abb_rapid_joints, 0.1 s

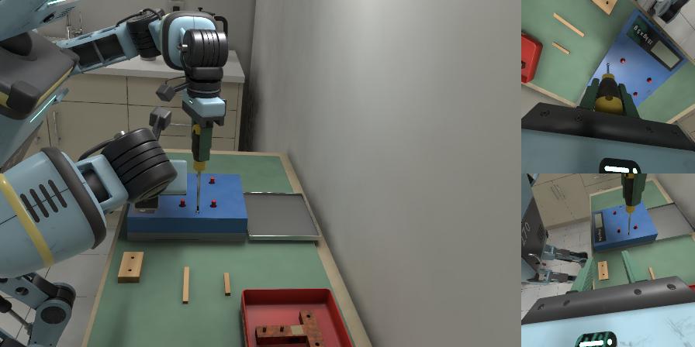R joints 100 81 -55 116 -41 72 -58, 414 -264 1040, 1 82 -57, 100 0 2, 48. L joints 143 -4 -94 68 -67 93 92, 496 -86 1029, -1 0 -100, -34 94 0, 33. Torso joints 359. Base. Camera 468 -926 1393, 17 88 -43, 99 -14 9
T_ROB_R: MoveAbsJ [99.8,81.1,-55.0,115.8,-41.2,71.8,-57.9], vmax, fine, tool0;
T_ROB_R: g_MoveTo 48.4;
T_ROB_L: MoveAbsJ [142.7,-4.3,-94.5,68.4,-66.8,92.7,92.5], vmax, fine, tool0;
T_ROB_L: g_MoveTo 32.8;
Set_torso [358.9];
Set_base [0.0,0.0,0.0];

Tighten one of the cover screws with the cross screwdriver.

T_ROB_R: MoveAbsJ [99.8,81.0,-55.0,115.7,-41.2,71.8,-57.9], vmax, fine, tool0;
T_ROB_L: MoveAbsJ [140.6,-4.3,-91.8,68.6,-70.2,94.3,64.5], vmax, fine, tool0;
T_ROB_L: g_MoveTo 0.3;
Set_base [0.0,-0.1,0.0];
